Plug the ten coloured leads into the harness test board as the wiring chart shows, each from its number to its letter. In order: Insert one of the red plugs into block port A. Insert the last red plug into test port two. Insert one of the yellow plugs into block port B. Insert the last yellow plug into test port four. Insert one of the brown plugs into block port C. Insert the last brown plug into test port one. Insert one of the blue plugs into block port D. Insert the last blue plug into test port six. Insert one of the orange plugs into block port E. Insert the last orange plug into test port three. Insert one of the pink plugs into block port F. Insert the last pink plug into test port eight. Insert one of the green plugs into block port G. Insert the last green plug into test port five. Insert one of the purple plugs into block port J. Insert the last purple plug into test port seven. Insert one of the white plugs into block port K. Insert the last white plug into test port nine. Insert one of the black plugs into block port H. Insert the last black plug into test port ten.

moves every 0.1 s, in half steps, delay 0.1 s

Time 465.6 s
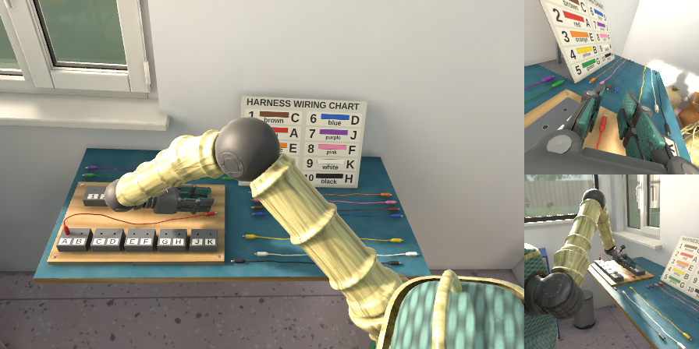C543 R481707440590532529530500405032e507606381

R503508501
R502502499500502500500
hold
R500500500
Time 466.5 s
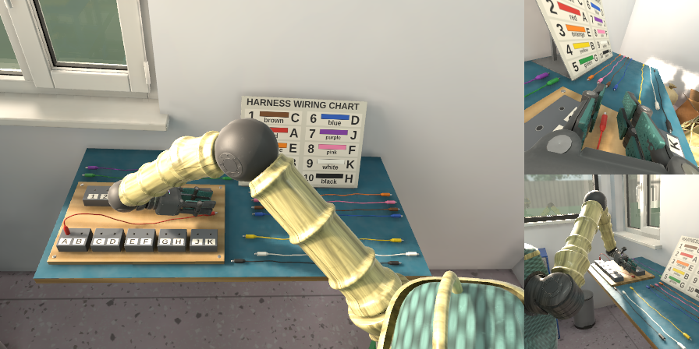C543 R482710440591532527528500404027e507608383

R501526502
R500528500
R498524501
R498518501501498502500
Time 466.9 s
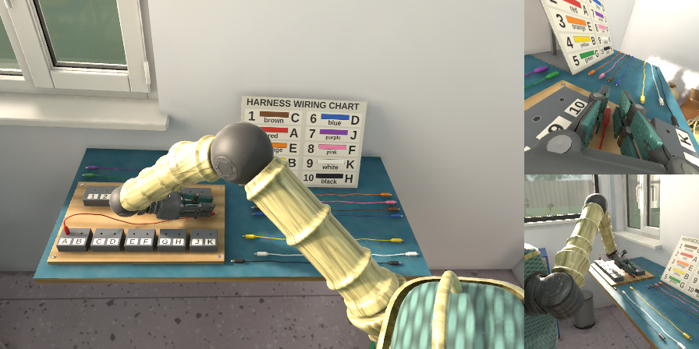C543 R482715441591532527528500404018e505611384

R500512500
R501506497
hold
hold
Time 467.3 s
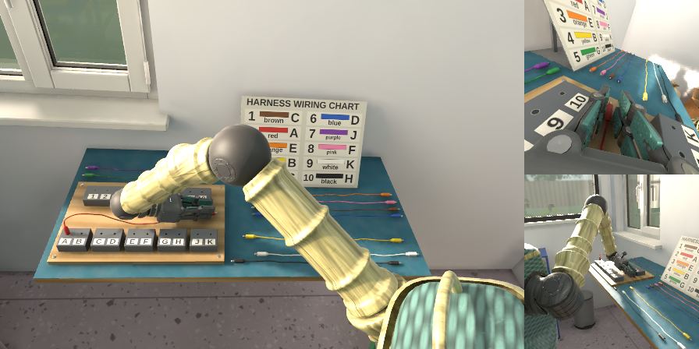C543 R482718441591532528529500404018e504613384

R500498500500500500482
hold
hold
hold
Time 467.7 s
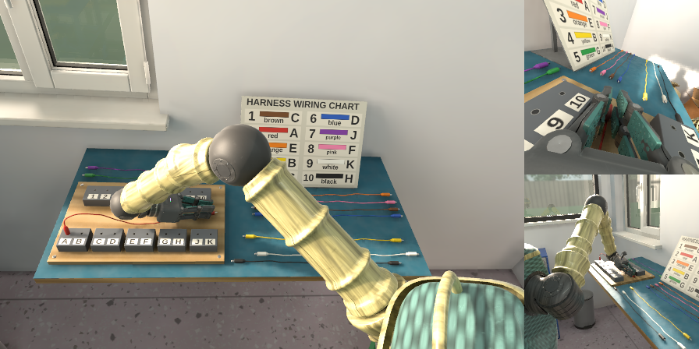C543 R482718441591532528529500404010e504613384

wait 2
R498494501e507498506
R496486500498500501500
R490474502494498507500
R481464501490494513500
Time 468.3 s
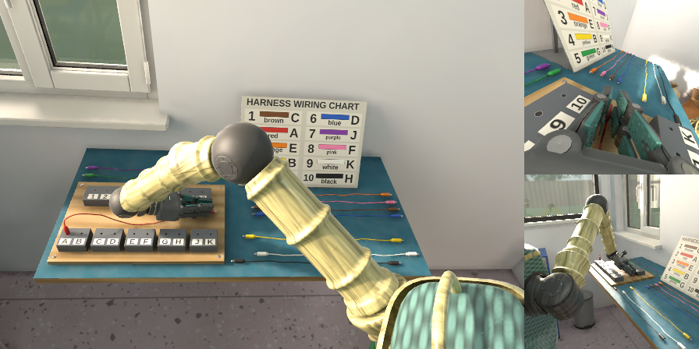C543 R481716441590533527529499404010e505612385

R467456505484490519500
R454452508480488525500
R441456513474484532500
R431464515469480536500
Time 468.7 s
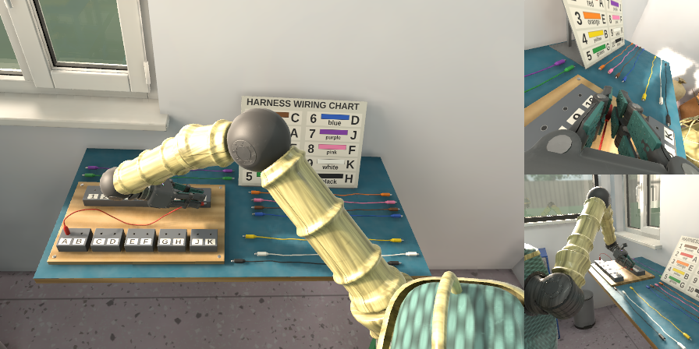C543 R473706442581551529537492408010e512605386

R423474518467480541500e554486549
R418484520467480541500e550500560
R417490523465478542500
R415494524465478542500
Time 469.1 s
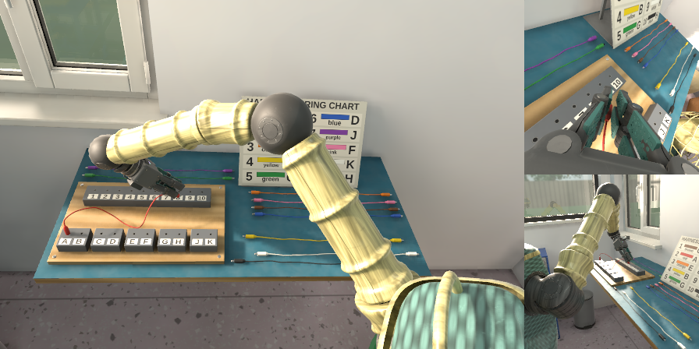C543 R456701446559577523554484418010e522601396

R415498524466480544500
R415500526466480544500
R414502526466478544500
R414502526466478544500
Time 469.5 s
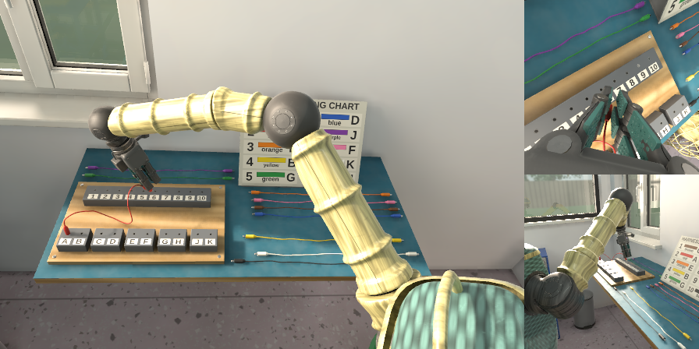C543 R438700451530595508571483432010e529608408

R414506526466480544500e510574563
R415510526467482541500e501584556
R424514524470482538500
R435518520474484532500
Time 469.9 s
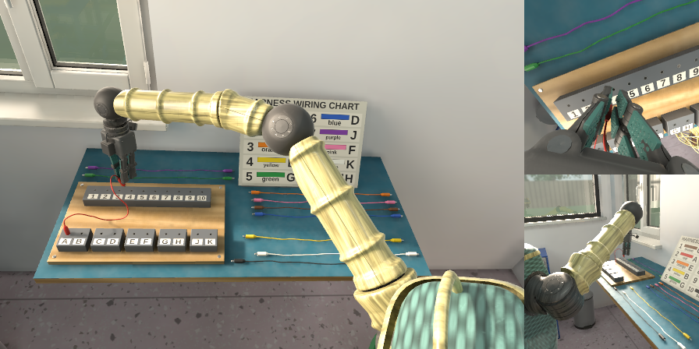C543 R419701456501599485584491447010e530623420

R450518514480488525500
R461518509486492519500
R476516505492496512500
R489512500496498506500
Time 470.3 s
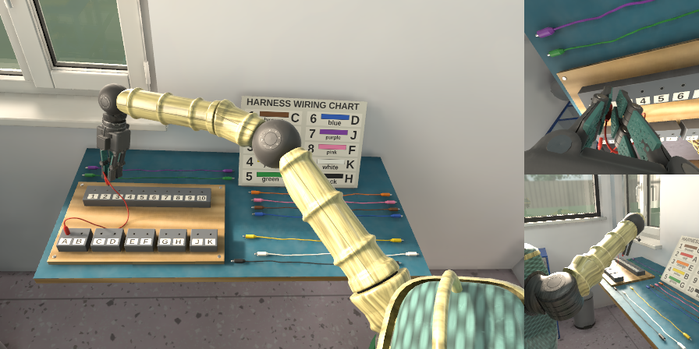C543 R409705459487595472589499455010e525637425

R497506499
hold
hold
hold
R499500498
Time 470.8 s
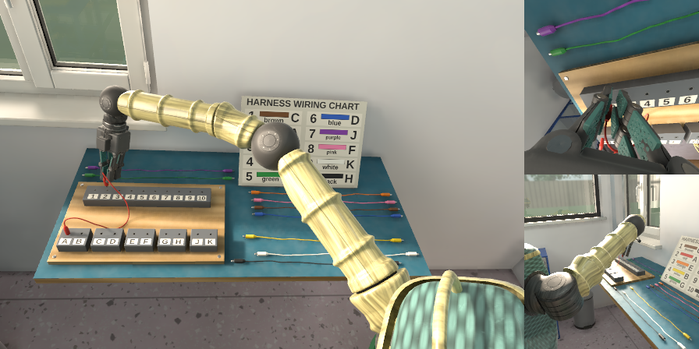C543 R408706460486594471590500456010e525639425

R498504496501496502500
R498508496500494504500
R499510498500494504500
R497510499499494503500
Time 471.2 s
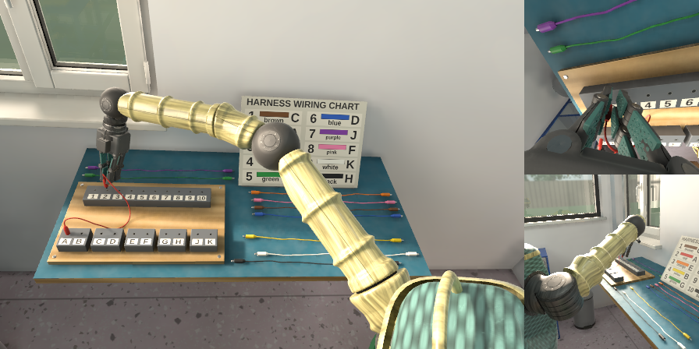C543 R408708459485594470591501458010e525640426

R497510497
R499512498
R502510499
R500508500501500502500
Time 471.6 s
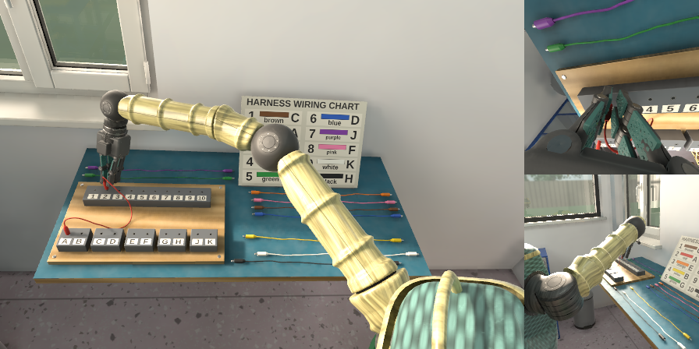C543 R408710459485594469592502460010e525641426

R500510500
R500512500
R500514500
R500516500
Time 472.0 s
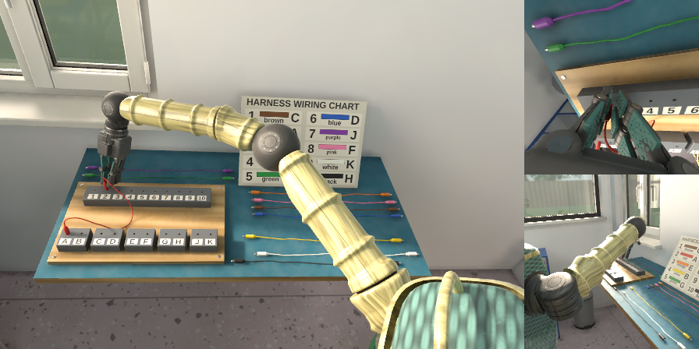C543 R408711459484594469592503460010e525642427

R500518500
R500520500
R500524500
R500526500
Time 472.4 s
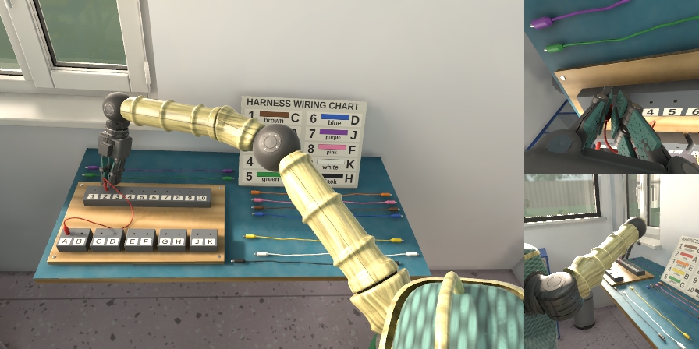C543 R408712459483594469592503460010e526642427

R498502501500500500500
R500502500502500499500
hold
hold
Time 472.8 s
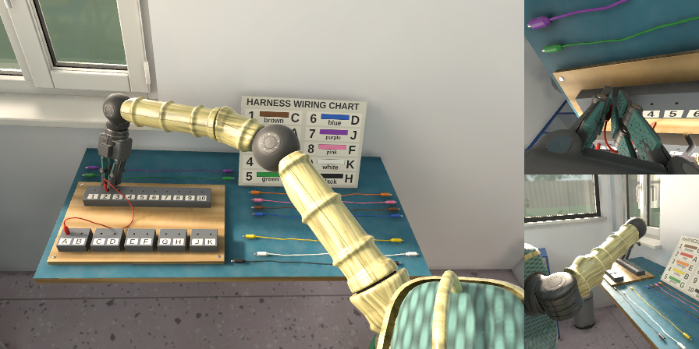C543 R408712459484593468592503460010e526642427

hold
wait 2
R499500498501500497500
R499498498
R499496498
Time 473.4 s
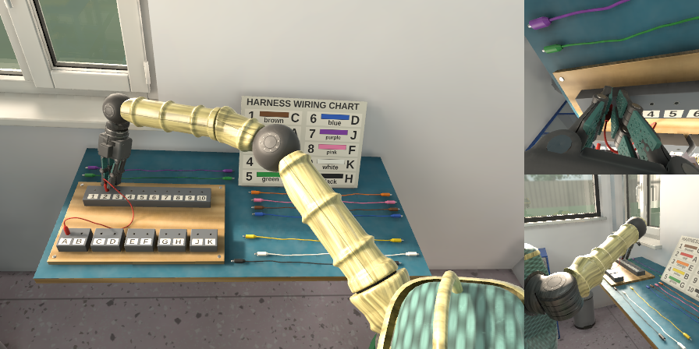C543 R408712459484594469592503460010e525642427

R500494500
hold
hold
R499498498
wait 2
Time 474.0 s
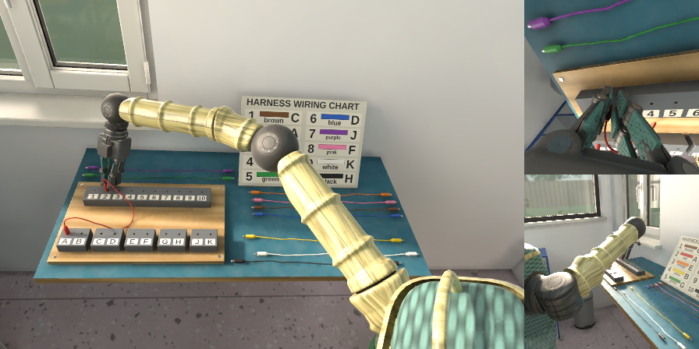C543 R408712459485594469592502460010e525642426

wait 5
R499498498500500500510
R499498498500500500507
hold
hold
hold
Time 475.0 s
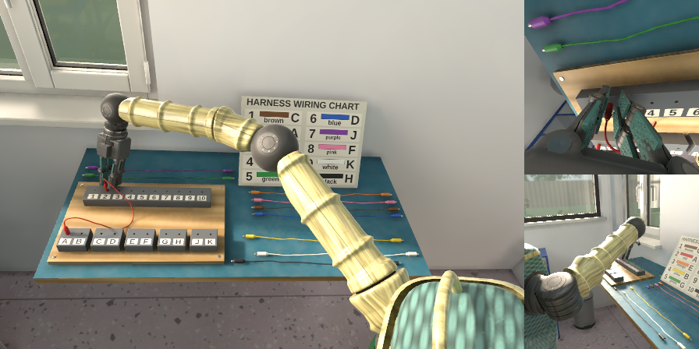C543 R407712459485594469592502460017e525642426

R503494501
R503486503
R504470505
R507456506
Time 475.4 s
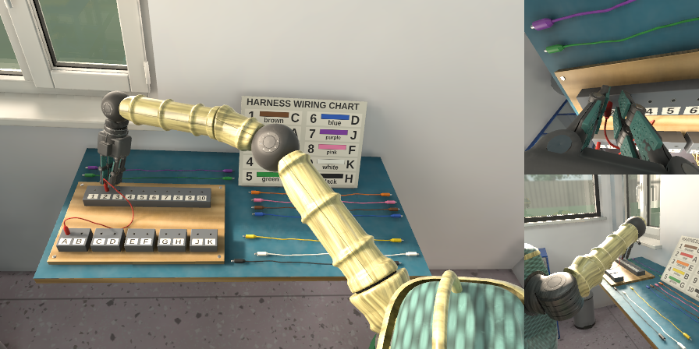C543 R408710459485594469592502460017e525641426

R510440504
R518428501502502499514
R533426495
R547430488501504497500
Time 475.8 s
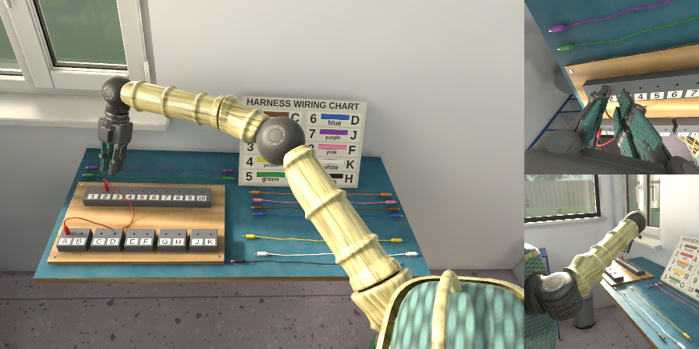C543 R411697460484594470591502459022e527635425

R566444482501508497500
R583460475501512497500
R602476470502516495500e620432520
R615488464503522492500e627436515
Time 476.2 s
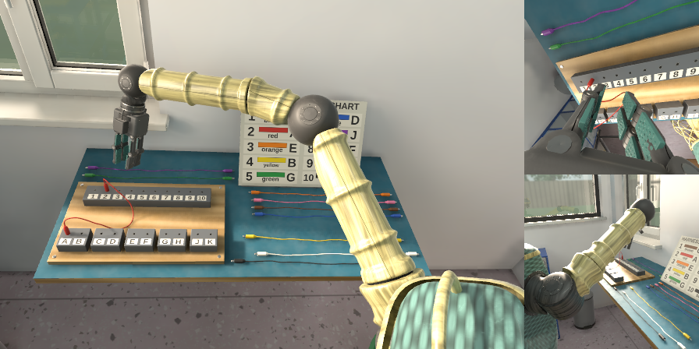C543 R427686456484595473588501453031e544621428

R619496463503526492500
R620496460503528490500
R619494458504532490500
R619496458506534487500
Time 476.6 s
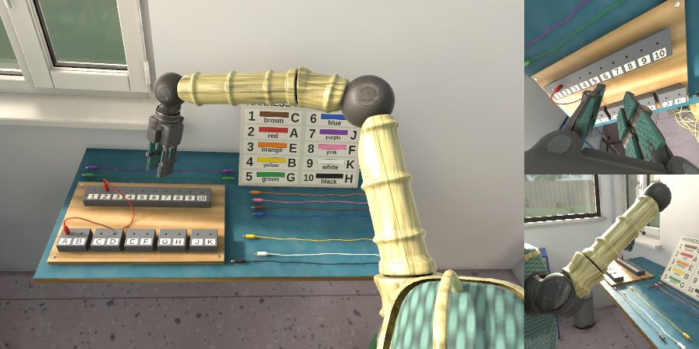C543 R452685449484596479577499436031e572607430

R619500458506536487500
R615508460506536487500e597454467
R610518462504534488500
R606530464504536488500
